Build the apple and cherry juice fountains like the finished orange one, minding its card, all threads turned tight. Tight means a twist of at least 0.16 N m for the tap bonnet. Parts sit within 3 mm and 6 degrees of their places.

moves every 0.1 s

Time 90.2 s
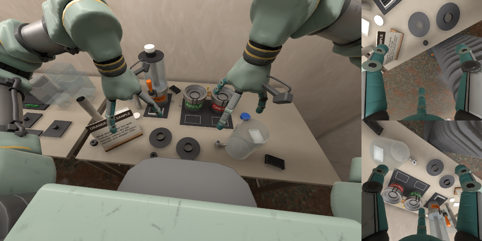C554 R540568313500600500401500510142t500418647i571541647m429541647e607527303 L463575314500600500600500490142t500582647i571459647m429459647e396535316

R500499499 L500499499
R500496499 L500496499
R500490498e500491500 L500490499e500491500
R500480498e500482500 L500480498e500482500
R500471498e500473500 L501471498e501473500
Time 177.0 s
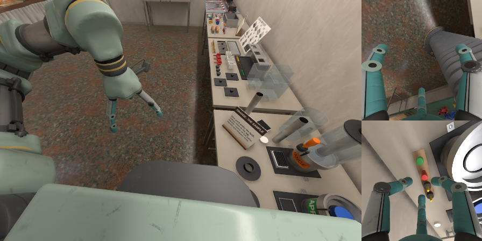C554 R685636198499600500450500587045t500469646i527516647m473515647e619574172 L463575316500600500600500490142t500582647i571459647m429459647e395535317

R494494474500454499500e489504490
R494504475500454499500e491504492
R495515479500454499500e492505494
R496525485500458500500
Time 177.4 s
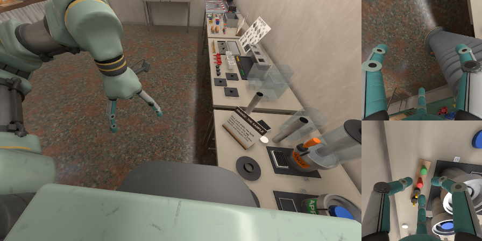C554 R684636188500600500409500543045t500469646i527516647m473515647e616575169 L463575316500600500600500490142t500582647i571459647m429459647e395535317

R497529491500464500500
R498522495500476500500
hold
R499502499
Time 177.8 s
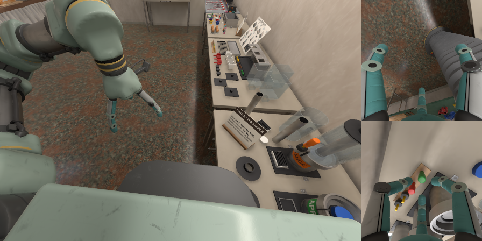C554 R683644186500600500401500511045t500469646i527516647m473515647e615577169 L463575316500600500600500490142t500582647i571459647m429459647e395535317

hold
hold
hold
hold
R497509505
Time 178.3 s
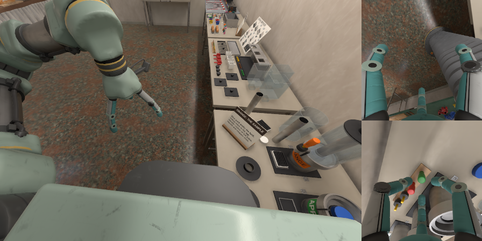C554 R683644186500600500401500510045t500469646i527516647m473515647e615577169 L463575316500600500600500490142t500582647i571459647m429459647e395535317

R494520509
R494531509
R496536505
R498534501
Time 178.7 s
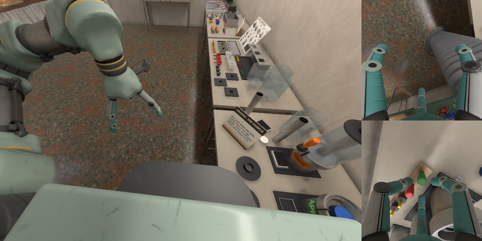C554 R682653189500600500401500510045t500469646i527516647m473515647e615583171 L463575316500600500600500490142t500582647i571459647m429459647e395535317

R498527500e499520511
R499516499
hold
R499501499
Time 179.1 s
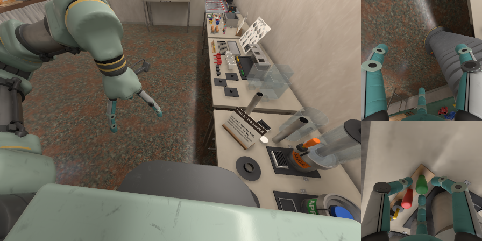C554 R682661189500600500401500510045t500469646i527516647m473515647e614588174 L463575316500600500600500490142t500582647i571459647m429459647e395535317

hold
hold
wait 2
Rt500504500i496497500m505497500
hold
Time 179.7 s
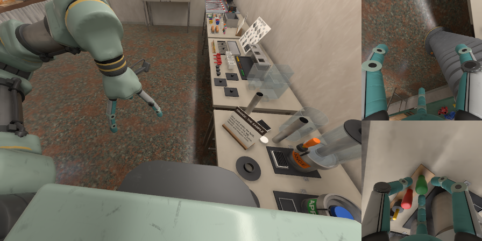C554 R682661189500600500401500510043t500470646i526515647m474515647e614588174 L463575316500600500600500490142t500582647i571459647m429459647e395535317

Rt500504500i496497500m505497500
Rt500504500i495498500m505497500
Rt500504500i495498500m505497500
Rt500504500i495498500m505497500
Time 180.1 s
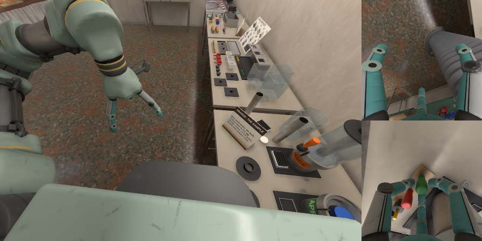C554 R682661189500600500401500510030t500476646i520512647m481511647e614588174 L463575316500600500600500490142t500582647i571459647m429459647e395535317

Rt500504500i495497500m505497500
Rt500504500i495497500m505497500
Rt500504501i495497500m505497500
Rt500506497i491494495m510494495
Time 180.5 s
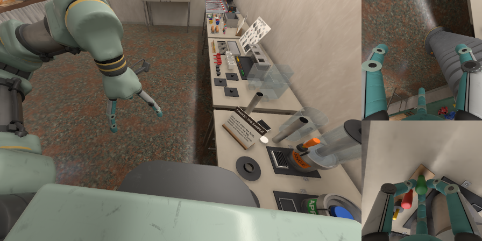C554 R682661189500600500401500510022t500479647i516510648m485509648e614588174 L463575316500600500600500490142t500582647i571459647m429459647e395535317

Rt500522488i472484480m528484479
Rt500535475i460476460m541477459
R499494499t500538472i457475454m543476453
R499485499
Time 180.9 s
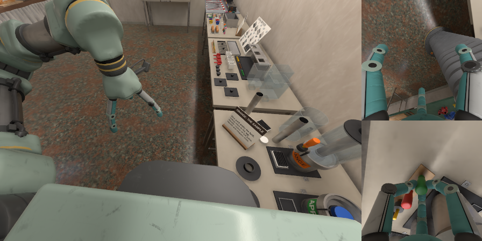C554 R682661189500600500401500510017t500481646i514509646m487508646e614588174 L463575316500600500600500490142t500582647i571459647m429459647e395535317

R499472499501499500500t500536473i458475455
R499459499501496500500m542475454
R500452507501493500500
R503452521500490500500
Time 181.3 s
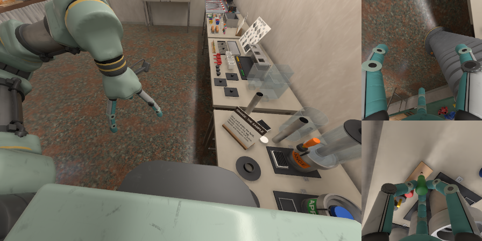C554 R682651189500600500400500508017t500482645i514509646m487508646e614581170 L463575316500600500600500490142t500582647i571459647m429459647e395535317

R506458538500487500500
R509467551500485500500e522488518
R510474558500483500500e525496526
R511477561500483500500e526497530
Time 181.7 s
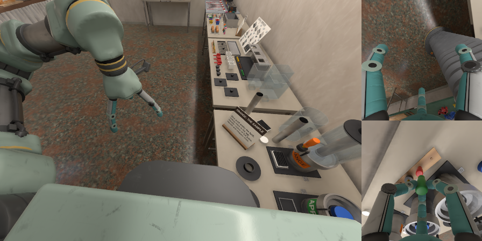C554 R685637205500600500400500490017t500482645i514509646m487508646e621575174 L463575316500600500600500490142t500582647i571459647m429459647e396535317

R511478561500483500500
R510478561501483500500
R509487556501484500500e524497536
R507503547501486500500e518506534
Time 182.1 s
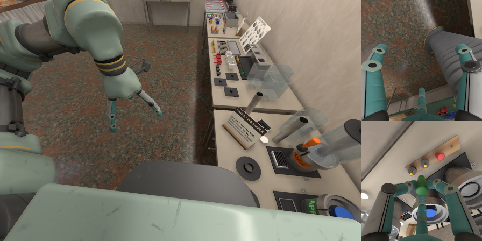C554 R688631226500600500405500470017t500482645i514509646m487508646e630572185 L463575315500600500600500490142t500582647i571459647m429459647e395535317

R505520532500489499500e511515528
R503530517500492499500
R501527506501495499500
R499517500501497500500
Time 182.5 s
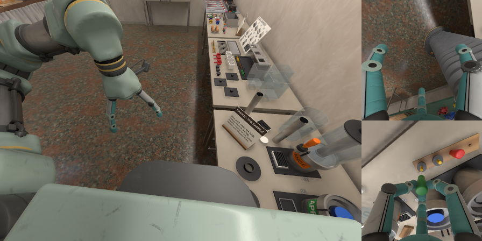C554 R690639234500600500408500460017t500482645i514509646m487508646e633577192 L463575315500600500600500490142t500582647i571459647m429459647e395535316

hold
hold
hold
hold
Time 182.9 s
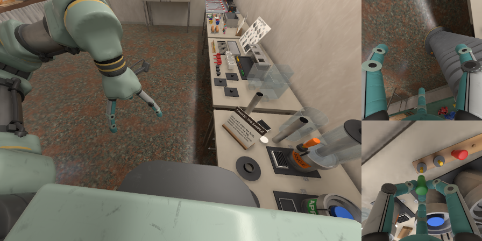C554 R690641234500600501409500459017t500482645i514509646m487508646e632578193 L463575315500600500600500490142t500582647i571459647m429459647e395535317

hold
hold
hold
R504501495500500501500
R509503492501500503500
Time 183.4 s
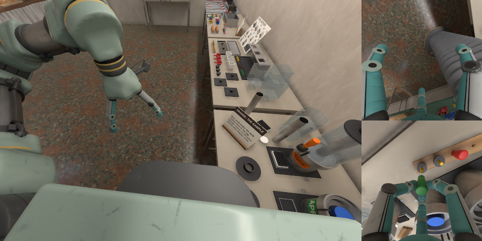C554 R690641234500600501409500459017t500482645i514509646m487508646e633578193 L463575315500600500600500490142t500582647i571459647m429459647e395535316

R509507492t500535475m541474454
R505509495501500502500
R501508497
R499505498
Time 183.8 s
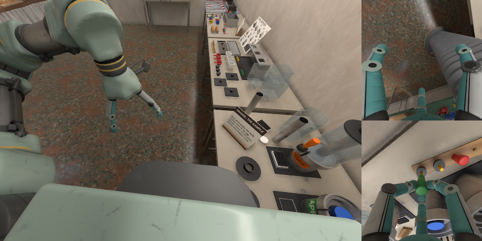C554 R693644232497600502409498459017t500482645i514509646m487508646e634578196 L463575315500600500600500490142t500582647i571459647m429459647e395535316

R499503499
R499503499
R499503499
R499503499
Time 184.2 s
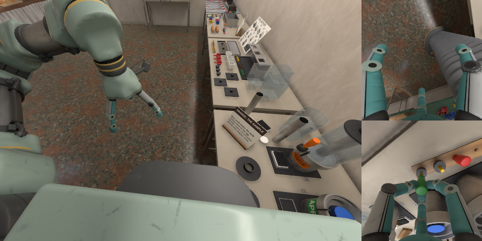C554 R693646232497600502409498459017t500482645i514509646m487508646e634579196 L463575315500600500600500490142t500582647i571459647m429459647e395535316

R499502499
hold
hold
hold
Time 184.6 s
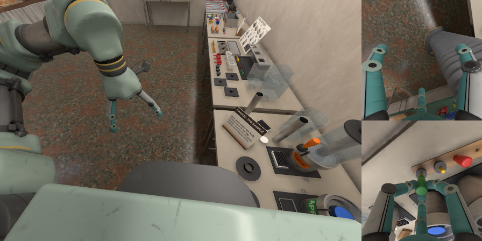C554 R693647232497600502409498459017t500482645i514509646m487508646e634579197 L463575315500600500600500490142t500582647i571459647m429459647e395535316

R498505500
R498512500
R498517499
R499516499
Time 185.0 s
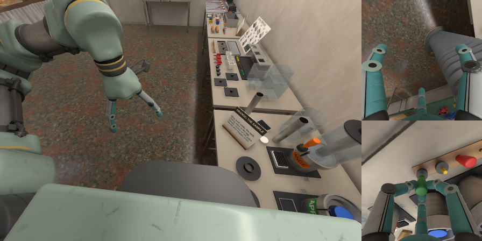C554 R694649233497600502409498459017t500482645i514509645m487508646e634580198 L463575315500600500600500490142t500582647i571459647m429459647e396535317

R498517497500501501500
hold
Rt500536474i459475458
hold
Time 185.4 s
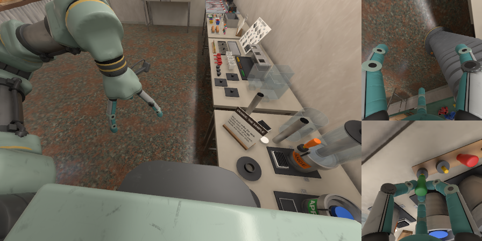C554 R695650233498600502409499459017t500482645i513509644m486507646e636581199 L463575315500600500600500490142t500582647i571459647m429459647e397535317

hold
hold
R499508494
R499501494
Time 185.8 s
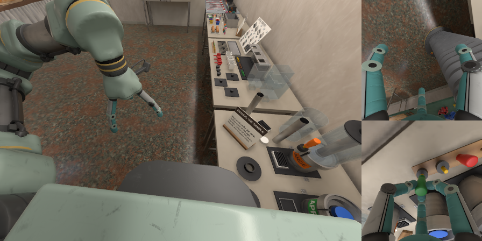C554 R694650233497600502409498459017t500482645i513509644m486507646e636581199 L463575315500600500600500490142t500582647i571459647m429459647e397535317

R500500495
R500501496500500501500
hold
hold
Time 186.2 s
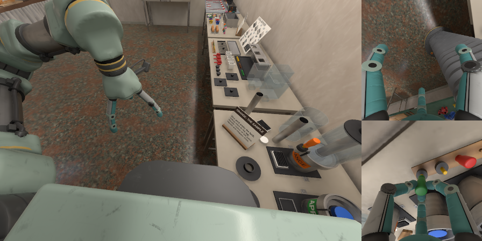C554 R693649232496600502409498459017t500482645i513509645m486507646e634580198 L463575315500600500600500490142t500582647i571459647m429459647e395535317

hold
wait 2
R499501498t500520489i475485482m526485481
Rt500499500i499500500m501500500
R498500498t500499500i501500500m499500500
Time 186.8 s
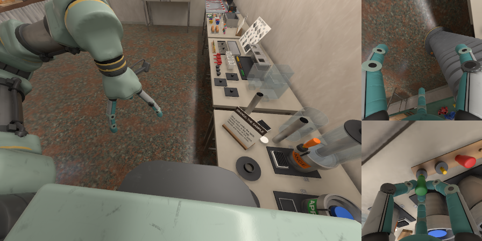C554 R693649232496600502409498459019t500481645i514510645m486508646e634580198 L463575315500600500600500490142t500582647i571459647m429459647e396535317

R498500498t500498500i502501500m499501500
R498499498t500497500i502501500m498501500
R499497499t500492500i508504500m491506499
R499490499t500488501i511505501m487508500
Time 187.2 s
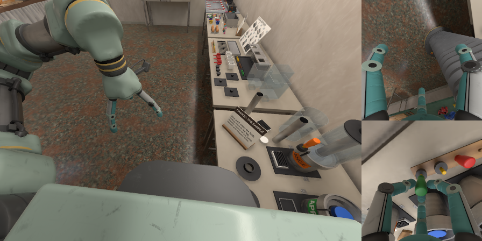C554 R693650232496600502409497459028t500476645i518512646m482510646e634580197 L463575315500600500600500490142t500582647i571459647m429459647e395535317

R499481498500501500500t500492501i509504501m491506500
R497470492500504500500t500498501e499490490
R495465483500509499500
R491475465499518499500
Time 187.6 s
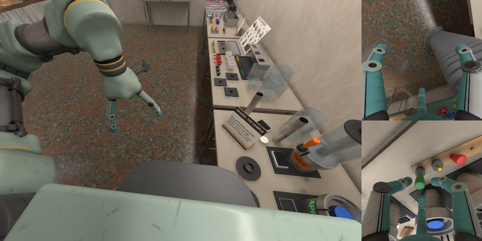C554 R692642230497600502407498463046t500469646i526515646m473516646e633577194 L463575315500600500600500490142t500582647i571459647m429459647e395535316

R488492450499526498500
R486506440498531498500
R486512440498530498500
R488511447498525499500e477513476
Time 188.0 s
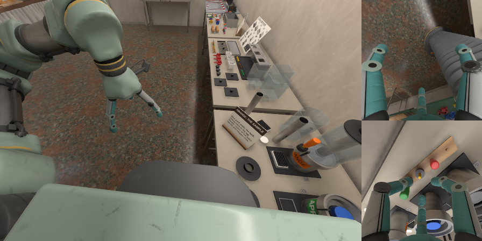C554 R689641212499600501400500494045t500469646i526516646m473516646e625579182 L463575315500600500600500490142t500582647i571459647m429459647e395535317

R490509457499517499500
R494505474499510500500
R496502487
hold
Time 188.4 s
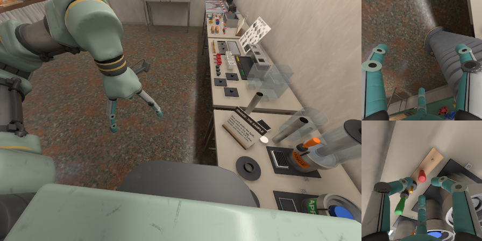C554 R687644201500600500401500510045t500469646i526516646m473516646e621582177 L463575316500600500600500490142t500582647i571459647m429459647e395535317

R499499498
hold
hold
hold
R497509504
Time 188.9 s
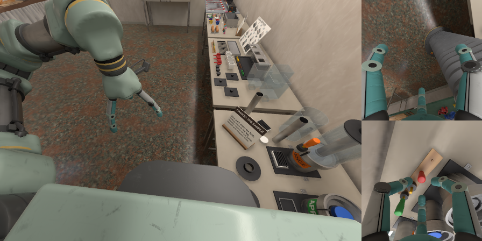C554 R687644201500600500401500511045t500469646i526516646m473516646e620582177 L463575315500600500600500490142t500582647i571459647m429459647e395535317

R495520507501499499500
R495531507
R497536504
R498533501
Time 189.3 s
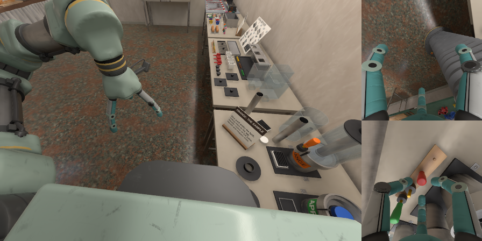C554 R686651203500600500400500510045t500469646i526516646m473516646e619587179 L463575316500600500600500490142t500582647i571459647m429459647e395535317

R499526500
R499515499
Re502500502
R499501499
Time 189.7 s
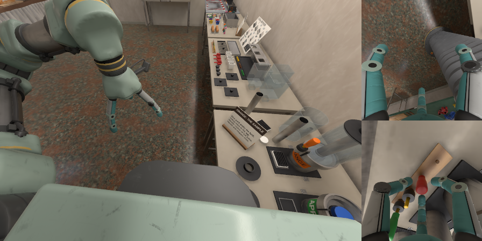C554 R686660203500600500400500510045t500469646i526516646m473516646e619591181 L463575315500600500600500490142t500582647i571459647m429459647e395535317

hold
hold
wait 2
Rt500505500i496497500m504498500
hold
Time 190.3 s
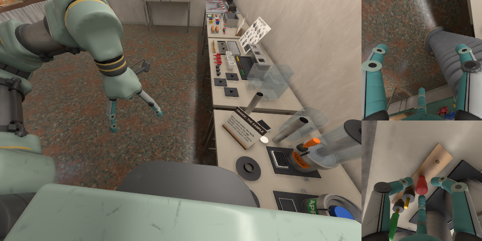C554 R686661203500600500400500510044t500471647i526515646m474516646e619590181 L463575315500600500600500490142t500582647i571459647m429459647e395535317

Rt500505500i496497500m504498500
Rt500505500i496498500m504498500
Rt500505500i496498500m504498500
Rt500505500i496498500m504497500
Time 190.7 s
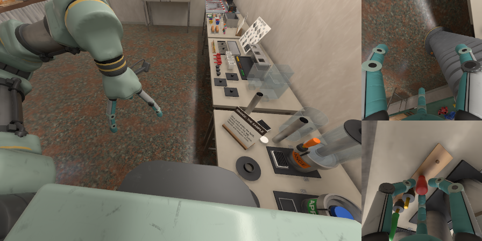C554 R686660203501600500400501510031t500478646i521512647m479513646e619590181 L463575315500600500600500490142t500582647i571459647m429459647e395535317

Rt500505500i496498500m504497500
Rt500505500i496498500m504497500
Rt500505500i496498500m504498500
Rt500499500i500499500m504498500
